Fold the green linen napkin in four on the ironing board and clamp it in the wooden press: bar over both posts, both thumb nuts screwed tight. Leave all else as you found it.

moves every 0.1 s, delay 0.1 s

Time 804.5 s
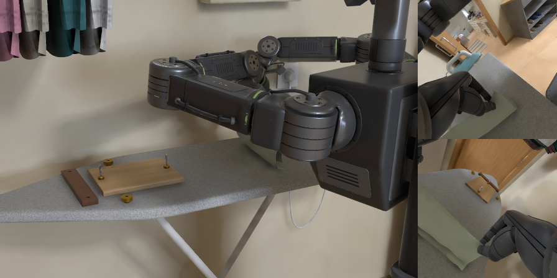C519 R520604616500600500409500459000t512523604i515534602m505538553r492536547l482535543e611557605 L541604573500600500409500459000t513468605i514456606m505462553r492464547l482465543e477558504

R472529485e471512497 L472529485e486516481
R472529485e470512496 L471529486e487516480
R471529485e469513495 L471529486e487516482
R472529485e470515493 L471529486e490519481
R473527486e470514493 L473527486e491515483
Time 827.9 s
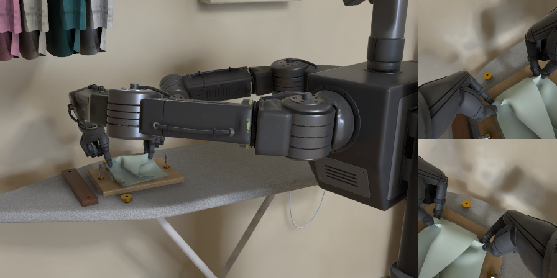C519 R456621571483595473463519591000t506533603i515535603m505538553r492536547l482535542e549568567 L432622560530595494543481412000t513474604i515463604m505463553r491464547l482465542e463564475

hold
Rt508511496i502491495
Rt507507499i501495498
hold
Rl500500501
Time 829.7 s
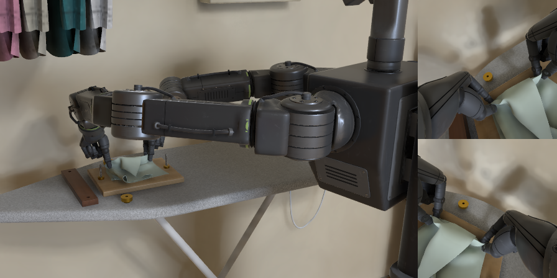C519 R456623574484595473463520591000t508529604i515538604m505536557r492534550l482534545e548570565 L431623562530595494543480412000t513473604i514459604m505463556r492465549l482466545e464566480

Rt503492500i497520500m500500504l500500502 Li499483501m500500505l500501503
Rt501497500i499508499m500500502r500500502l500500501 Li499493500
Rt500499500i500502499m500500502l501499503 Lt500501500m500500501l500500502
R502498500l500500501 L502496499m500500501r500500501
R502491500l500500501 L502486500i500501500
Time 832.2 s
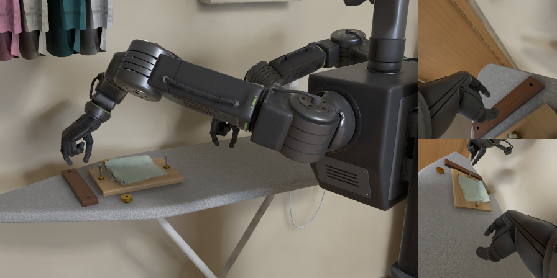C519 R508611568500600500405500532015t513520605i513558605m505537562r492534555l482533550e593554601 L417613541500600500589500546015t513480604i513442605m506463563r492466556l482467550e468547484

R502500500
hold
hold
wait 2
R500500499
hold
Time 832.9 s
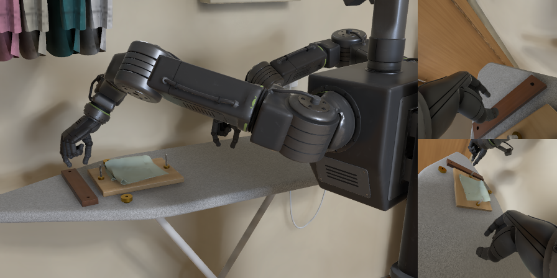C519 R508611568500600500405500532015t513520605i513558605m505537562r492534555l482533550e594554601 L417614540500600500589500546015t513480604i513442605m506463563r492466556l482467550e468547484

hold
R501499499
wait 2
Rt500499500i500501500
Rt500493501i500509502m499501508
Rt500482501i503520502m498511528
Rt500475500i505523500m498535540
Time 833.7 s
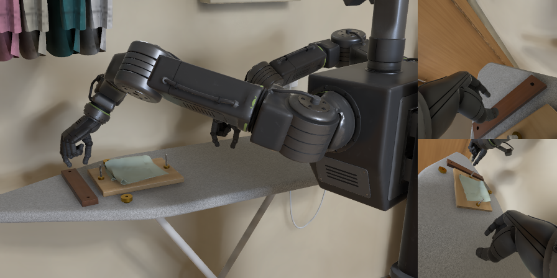C519 R508611568500600500405500532021t512517605i513563606m505537567r492534555l482533550e593554601 L417614540500600500589500546015t513480604i513442605m506463563r492466556l482467550e468547484

Rt500476498i506519498m500546534
Rt500484497i505513497m501542517
Rm502525503
Rm501511499
hold
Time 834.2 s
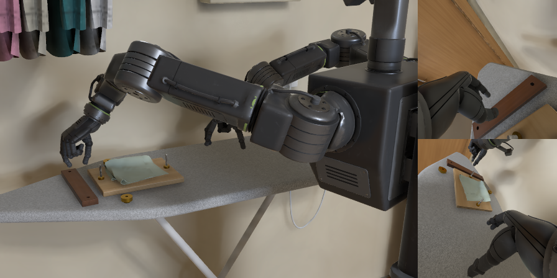C519 R508611568500600500405500532081t512490603i520588604m505587606r492534555l482533550e593554601 L417614540500600500589500546015t513480604i513442605m506463563r492466556l482467550e468547484

hold
Lt500502501i500497501m500500502
Lt499510502i501488502m499500513
Lt500521501i504479501m498486532
Lt500526498i504475498m498460539
Lt500522497i505482498m500449529
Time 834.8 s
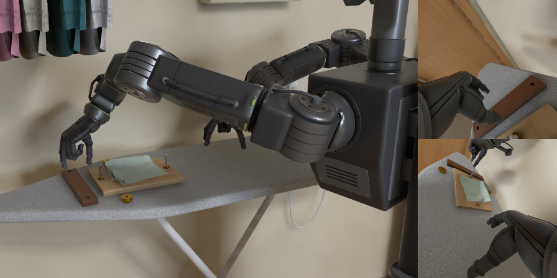C519 R508611568500600500405500532081t512489603i520589604m505589605r492534555l482533550e593554601 L417614540500600500589500546037t512493606i515426607m504459585r492466556l482467550e468547484

Li504488498m501463512
Lt500506499i503495499m502479501
hold
hold
hold
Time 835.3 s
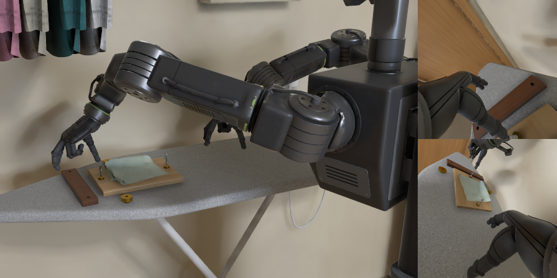C519 R508611568500600500405500532081t512489603i520589604m505589605r492534555l482533550e593554601 L417614540500600500589500546081t512511603i520411604m505411605r492466556l482467550e468547484

Lm500499500
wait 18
Rt500510501i500492501m500494500 L501500499t500495501i500505501m500505500
Rt500516501i500486501m500489500 L500502498t500490501i500510501m500511500
Rt500516501i500486500m500487500 L500503498t500489501i500512501m500512500
Rt500514500i500488500m500487500 L500504498t500487500i500511500m500512500
Rt500513500i500488500m500488500 L500504498501499501500t500497501i501500500m500501500
Rt500512500i500487500m500488500 L500506498t500486500i500506500m500507499r500500498l500500499
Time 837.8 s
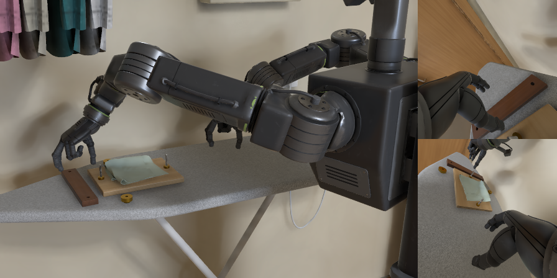C519 R508611568500600500405500532056t512506604i520573605m505576605r492534555l482533550e593554601 L417615540500600500589500546063t513499605i519424606m505423605r492466556l482467550e468548484

Rt500505500i500495500m500488500 L500508499t500496500i500503500m500504500r500499500l500501500
Rt500503500i500495500m500495500 L501510499t500499499i500503500
Rt500502500m500495500 L501510499t500500499i500500499m500502500r500500501l501500500
Rt501506499i500496499m500498499 L501511499t500501500i500501500
Rt500501500i500499500m500498500 L501511500l500499500
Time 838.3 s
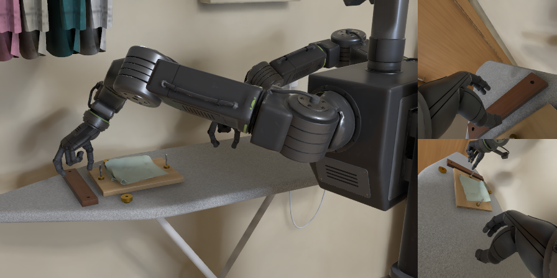C519 R508611568500600500405500532034t512516604i520562605m505563605r492534555l482533550e593554601 L416618540500600500588500547052t513493604i520427606m505428605r492466555l482468550e467550484

Rt500504500i500497500m500498500 L502511500
Rt501511498i499494499m500494499r500500498l501500498 L502512500
Rt500499500i500501500m501500500r499500500l501500500 L501513499
L501516499
Ri501504501r500500501l500500501 L501518499
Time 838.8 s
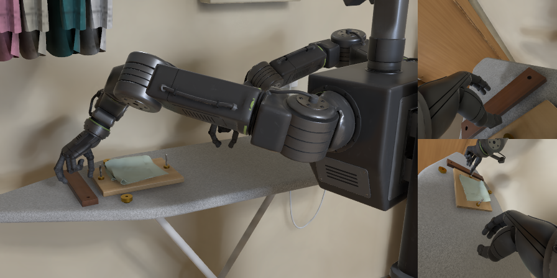C519 R508611568500600500405500532022t513523603i519558605m505558604r492534555l482533549e593554601 L416624540500600500588500547051t513492605i520429606m505429605r492466556l482467550e467553485

L501514499
hold
hold
L502500499
hold
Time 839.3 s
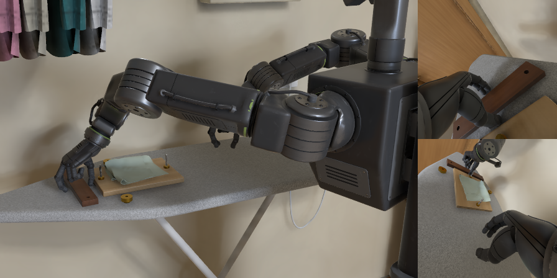C519 R508611568500600500405500532030t513518604i520560605m506560605r492534555l482533550e593554601 L416629540500600501588500547051t513492605i520429606m505429605r492466556l482467550e467555486

hold
Lt500496500i500504500m500505501
hold
Lm500505500
Lt500496500i500505500m500506500
L501500500t500496500i500505500m500506500
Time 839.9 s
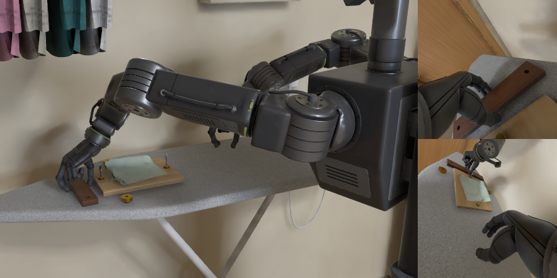C519 R508611567500600500405500532030t513518604i520560605m506560605r492534555l482533550e593554601 L417629540500600500588500547043t513489605i520432606m505434606r492466556l482467550e467555486

Lt500496500i500505500m500505500
Lt500499500i500506500m500506500
Lt500501500i500506500m500506500
Li500504500m500501500
Lt500493499i500502499m500501499r500500499
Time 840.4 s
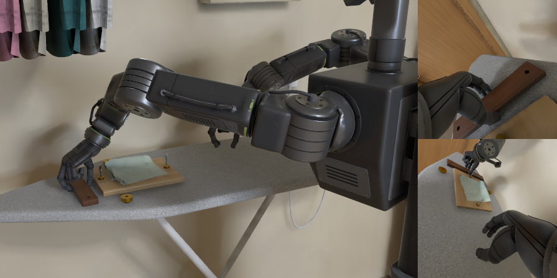C519 R508611567500600500405500532030t513518604i520560605m506560605r492534555l482533550e593554601 L416629540500600500588500547036t512488605i520440606m505440606r492466556l482467550e467555486

Lt501487498i500502499m500502499r500500498l500500498
Lt501484497i500504498m500504498r500500497l501500498
Lm500505499
Lt501487498i499507499m500507498r500500498l501500498
Lr500500498
Lr500500498l500500498
hold
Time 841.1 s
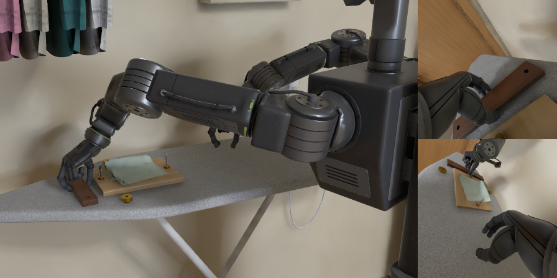C519 R508611568500600500405500532030t513518604i520560605m506560605r492534555l482533550e593554601 L417629540500600500588500547034t513485604i520439605m505439605r492466552l482467547e467555486

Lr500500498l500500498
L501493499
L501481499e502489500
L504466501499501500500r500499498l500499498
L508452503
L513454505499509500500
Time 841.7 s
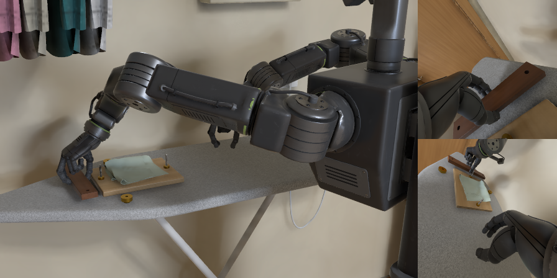C519 R508611568500600500405500532030t513518604i520560605m506560605r492534555l482533550e593554601 L417620540500600500589500546034t513485604i520439605m505439605r492466549l482466544e468550485

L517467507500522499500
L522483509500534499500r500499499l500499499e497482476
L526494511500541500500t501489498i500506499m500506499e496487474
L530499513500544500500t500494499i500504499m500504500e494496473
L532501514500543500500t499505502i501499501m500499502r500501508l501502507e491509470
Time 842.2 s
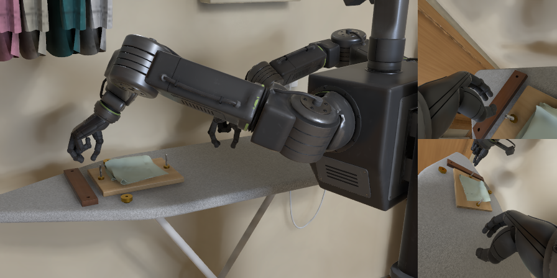C519 R508611567500600500405500532030t513518604i520560605m506560605r492534555l482533550e593554601 L424612544500600500599500511014t514472602i519446604m505446603r492465547l482465543e467543477

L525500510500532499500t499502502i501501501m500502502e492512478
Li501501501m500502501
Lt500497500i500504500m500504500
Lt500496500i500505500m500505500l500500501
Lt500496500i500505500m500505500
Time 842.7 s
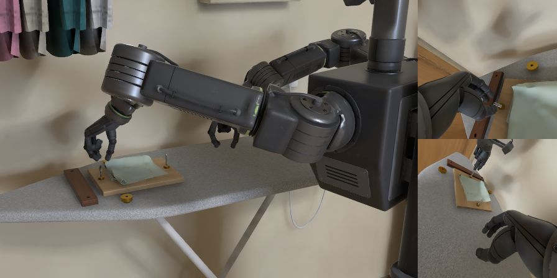C519 R508611568500600500405500532030t513518604i520560605m506560605r492534555l482533550e593554601 L431612547500600499597500477010t513472604i520450605m505450605r492466555l483467550e465546469

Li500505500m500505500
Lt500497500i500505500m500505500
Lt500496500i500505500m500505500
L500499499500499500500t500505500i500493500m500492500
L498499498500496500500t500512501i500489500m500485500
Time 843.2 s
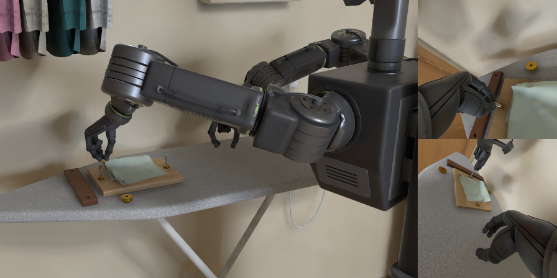C519 R508611567500600500405500532030t513518604i520560605m506560605r492534555l482533550e593554601 L431613547501600499597499477000t513468604i520455606m505456605r492466555l482467550e465546469

L495499497500492501500t500518500i501479500m500481500
L492499495500487501500t500519500i500481500m500480500
L489499494500484501500t500514500i499484500m500485500
L488499493500481500500m500491500
L487499493500480500500
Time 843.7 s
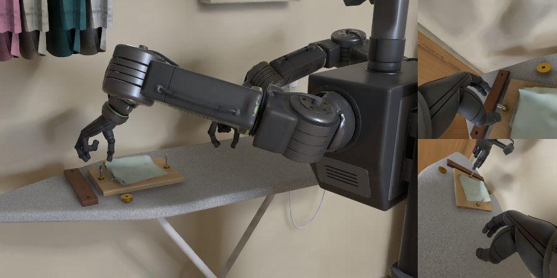C519 R508611567500600500405500532030t513518604i520560605m506560605r492534555l482533550e593554601 L428612545500600499600500492047t513490605i520431606m505431605r492466555l482467550e465546471

L487500492500480500500
L487500493500480501500
L487499493500480501500e503504515
L488499493500480501500e504502517
L489501494500480500500e505502519
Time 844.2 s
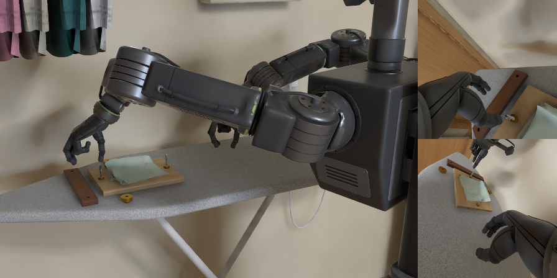C519 R508611567500600500405500532030t513518604i520560605m506560605r492534555l482533550e593554601 L422613543500600500598500520051t513492605i520429606m505429605r492466555l482467550e465547475

L491502494500481500500e506500520
L492503495500484501500e505502519
L493505496500488501500e504504516
L494511496e502507511
L495517497
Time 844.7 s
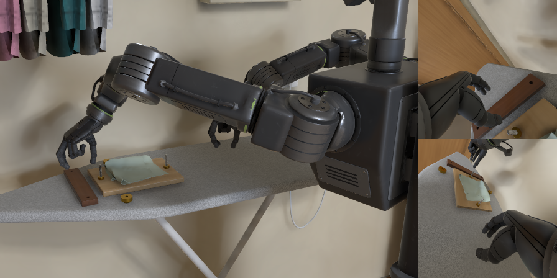C519 R508611568500600500405500532030t513518604i520560605m506560605r492534555l482533550e593554601 L418615541500600500590500543051t513492605i520429606m505429605r492466555l482467550e467548483

L497521498
L499522498
L501523499
L502523499
L501521499
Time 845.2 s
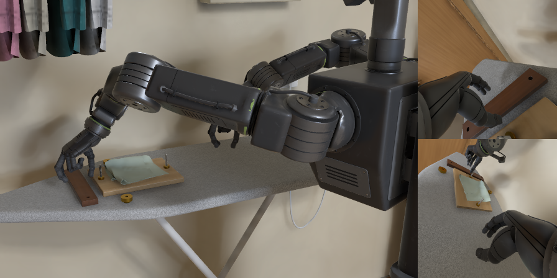C519 R508611568500600500405500532030t513518604i520560605m506560605r492534555l482533550e593554601 L417623540500600500590500543051t513492605i520429606m505429605r492466555l482467550e467552484

L501517499
hold
hold
hold
hold
Lt499496500i500504500m500505500
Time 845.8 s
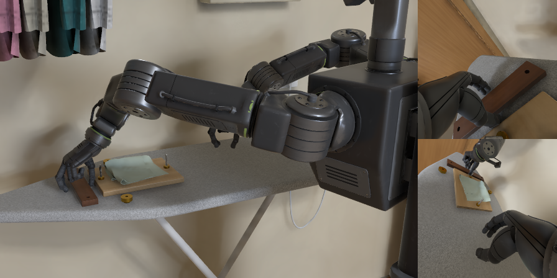C519 R508611567500600500405500532030t513518604i520560605m506560605r492534555l482533550e593554601 L417629540500600500590500543050t513492605i520429606m505429605r492466555l482467550e467556485

hold
Li500504500m500505500
Lt500496500i500505500m500505500
Li500505500m500505500
Li500505500m500505500
Lt500495500i500506500m500505500
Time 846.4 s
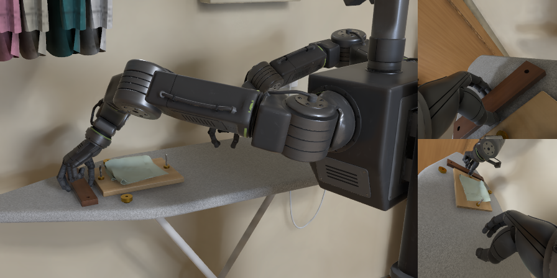C519 R508611568500600500405500532030t513518604i520560605m506560605r492534555l482533550e593554601 L417629540500600500590500543039t512488605i520436606m505437605r492466555l482467550e467556485

Li500506500m500505500
Lt500500499i500503500m500503500
Lt501493499i500503499m500502499
Lt501487497i500505498m500504498r500500498l500500498
Lt501482497i499507498m500506498
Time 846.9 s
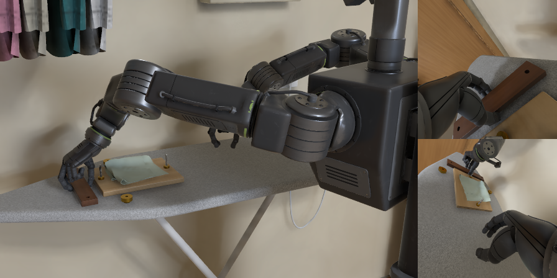C519 R508611567500600500405500532030t513518604i520560605m506560605r492534555l482533550e593554601 L417629540500600500590500543035t512487605i520440606m506440605r492466555l482467550e467556485

Lr500500497
Li499508499m499508498l501500498
Lr500500498
Lr500500498l501500498
hold
Li499508498r500500498l500500498
L501498500
L501489500r499500498l500500498
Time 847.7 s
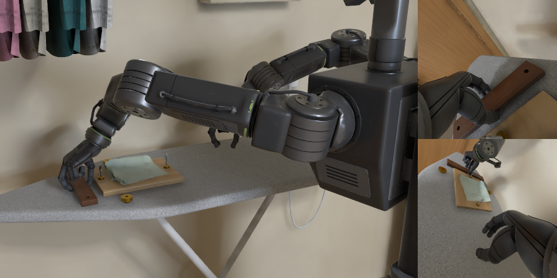C519 R508611568500600500405500532030t513518604i520560605m506560605r492534555l482533550e593554601 L417629540500600500590500543033t512486604i520440605m505440605r492466550l483467546e467556485

L502476500
L505460501e503478498
L509451503500502500500r500499498l500499499e504473495
L514458505500513500500
L518473507500526500500
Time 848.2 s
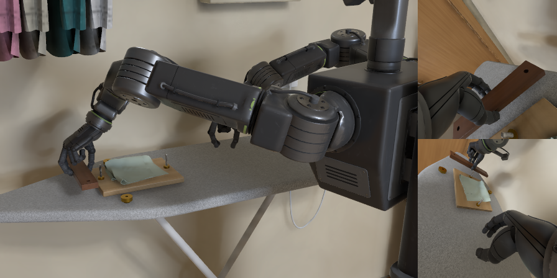C519 R508611568500600500405500532030t513518604i520560605m506560605r492534555l482533550e593554601 L419615541500600500592500540033t512486604i519440605m505440605r492466548l482466544e467547482

L523488510500536500500
L527496512500541500500
L531499514500543500500
L533500514500544500500e493507474
L534500515500544499500e492514474
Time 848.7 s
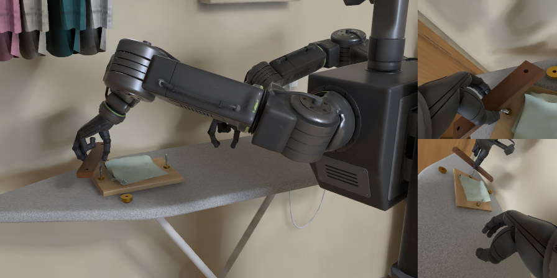C519 R508611567500600500405500532030t513518604i520560605m506560605r492534555l482533550e593554601 L429612546500600500599500486033t512486604i519440605m505440605r492465548l482466543e465544471

L533500515500544499500e493516476
L533500515501544500500e495512481
L533500514501544500500e497507485
L532500514501543500500
L530501513501540499500
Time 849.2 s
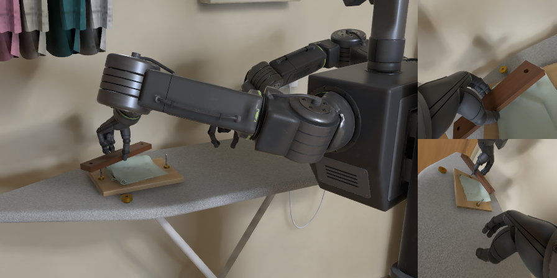C519 R508611567500600500405500532030t513518604i520560605m506560605r492534555l482533550e593554601 L441613552500600499576500436033t512486604i519440605m505440605r492465548l482466543e463548464

L526501512501534499500
L520500509501526500500
L513499506501517500500
hold
hold
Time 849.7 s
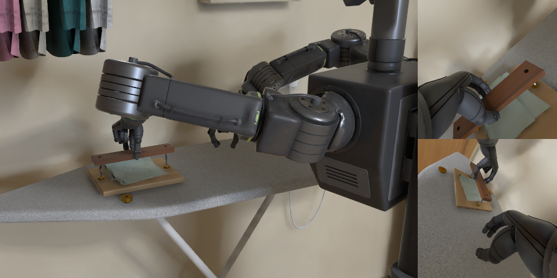C519 R508611568500600500405500532030t513518604i520560605m506560605r492534555l482533550e593554601 L449613556500600500545500411033t512486604i519440605m505440605r492465548l482466543e463550462

hold
hold
hold
L500501500
L500503500500501500500
L500504501
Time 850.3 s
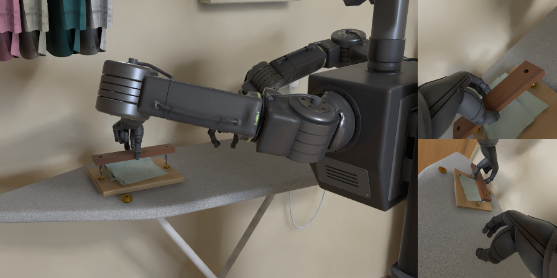C519 R508611567500600500405500532030t513518604i520560605m506560605r492534555l482533550e593554601 L450613556500600501544500410033t512486604i519440605m505440605r492465548l482466543e463550461

L501503500
L501503500
L501504499
L501504499
L501504500
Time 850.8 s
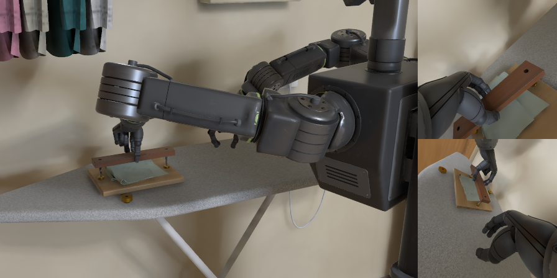C519 R508611567500600500405500532030t513518604i520560605m506560605r492534555l482533550e593554601 L449615556500600500543500410033t512486604i519440605m505440605r492465548l482466543e463551462

L501503500
L501502500
hold
L502500499
hold
hold
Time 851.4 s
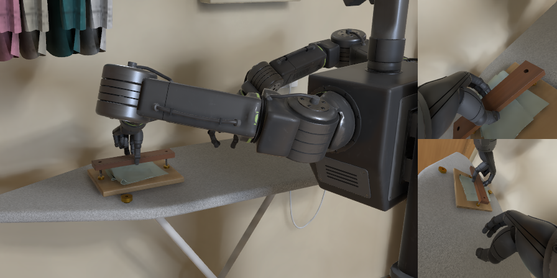C519 R508611567500600500405500532030t513518604i520560605m506560605r492534555l482533550e593554601 L449617556500600500543500410033t512486604i519440605m505440605r492465548l482466543e462552462

L501499500
L501499500
L501500500
L501502500
L501504500t500484497r500499499l500499499
L501506500
L501506500
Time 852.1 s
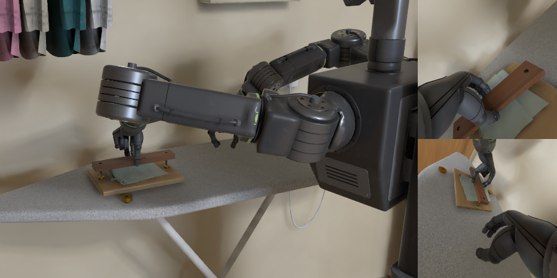C519 R508611567500600500405500532030t513518604i520560605m506560605r492534555l482533550e593554601 L449618556500600500543500410033t512486604i519440605m505440605r492465547l482465543e462553462

L501507499
L501507499
L502507499e500501505
L502506500
L501506500
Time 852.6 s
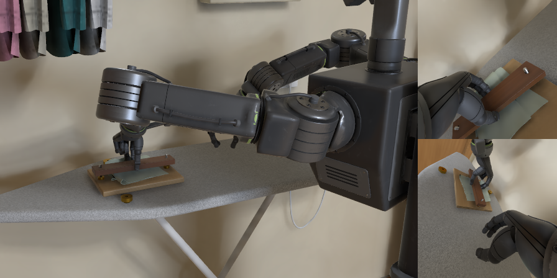C519 R508611567500600500405500532030t513518604i520560605m506560605r492534555l482533550e593554601 L449621556500600500543500410033t512486604i519440605m505440605r492465547l482465542e462554463

L501505500
L501504499
L501503499
hold
hold
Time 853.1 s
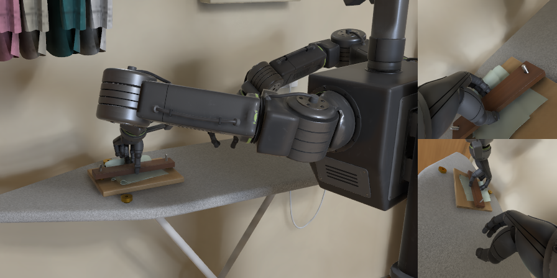C519 R508611567500600500405500532030t513518604i520560605m506560605r492534555l482533550e593554601 L449623556500600501543501410033t512485604i519440605m505440605r492465547l482465542e462554464

L502500500
hold
Lt500491499i500505499m500504499
Lt500499500i500501500m500501500
Lt500501500i500499500m500499500
Lt500501500i500498500m500498500
Lt500502500i500497500m500498500
Lt500502500i500497500m500497500
Lt501504500i500494500m500494500r500501502l500501501
Lt501502500r500501505l500502504
Lt501500500r500501504l500501503
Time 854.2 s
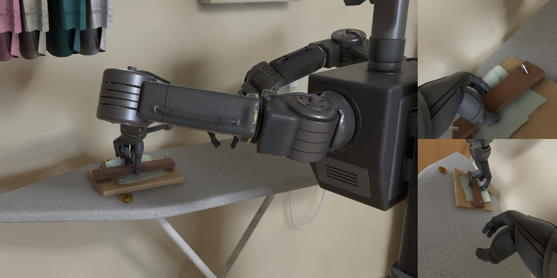C519 R508611567500600500405500532030t513518604i520560605m506560605r492534555l482533550e593554601 L449623557500600500543500410041t512489605i519435605m505435605r492465547l482465543e462554464

Ll500501505
Lr500500502
Ll501501503
L501494499l501500502
L501483499r500500502
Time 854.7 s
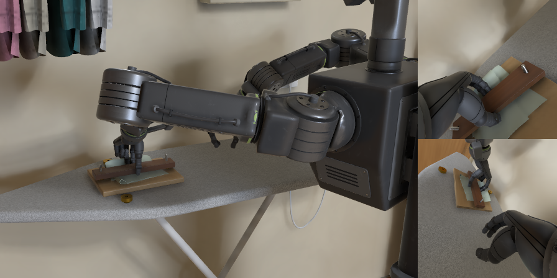C519 R508611567500600500405500532030t513518604i520560605m506560605r492534555l482533550e593554601 L449623557500600500543500410045t512490605i520432605m505432605r492466552l482467548e462554464

L501473496500502500500l500500501
L501467490499504500500
L501471483499509500500r500500502
L502481477500515500500
L501491473500520500500
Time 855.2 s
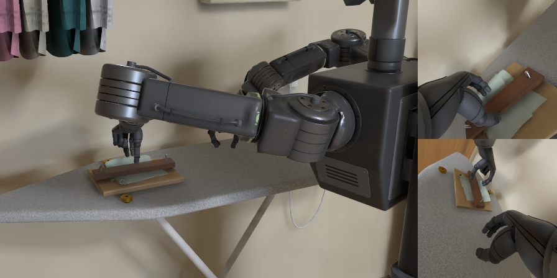C519 R508611568500600500405500532030t513518604i520560605m506560605r492534555l482533550e593554601 L449613553500600500537500407045t512489605i520432605m505432605r492466555l482467550e462551457

L501498469500522500500e501506469
L501501466500523500500
L502501464500524500500
L502502464499524500500
L502502464499524500500
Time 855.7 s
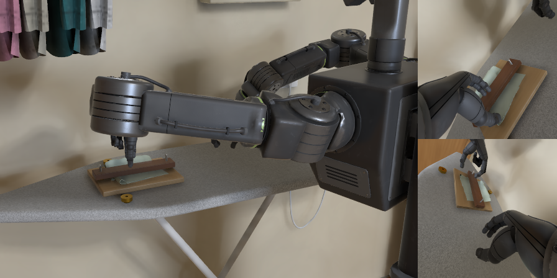C519 R508611567500600500405500532030t513518604i520560605m506560605r492534555l482533550e593554601 L449613542500600500510500401045t512489605i520432605m505432605r492466555l482467550e463554446

L501502467499524500500
L501501472500524499500
L502504476500523499500
L502510475500519499500
L502516476500513500500
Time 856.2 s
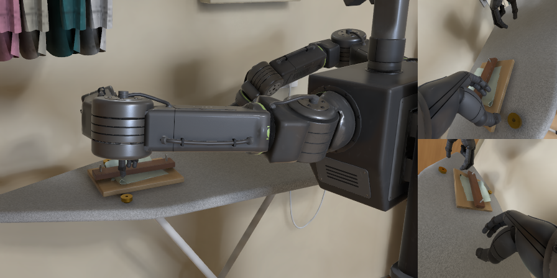C519 R508611567500600500405500532030t513518604i520560605m506560605r492534555l482533550e593554601 L449614529500600500477500403045t512489605i520432605m505432605r492466555l482467550e464559437

L501521481
L501520488499503500500
L501514495
hold
hold
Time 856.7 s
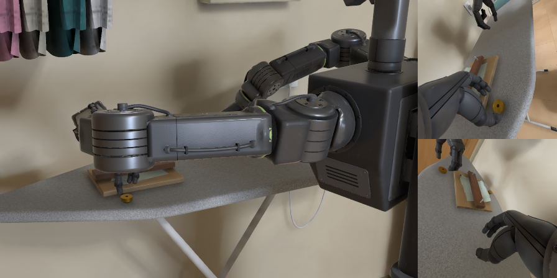C519 R508611567500600500405500532030t513518604i520560605m506560605r492534555l482533550e593554601 L449621522500600500466500406045t512489605i520432605m505432605r492466555l482467550e465563433

hold
hold
L502506499m500501500
L502513499t501492499i500504500m500504499r500500499
L501518500501500500500t500498500i500502500m500502500r500501500e499503504
L501518500t500494500i500503500m500503500e498502506
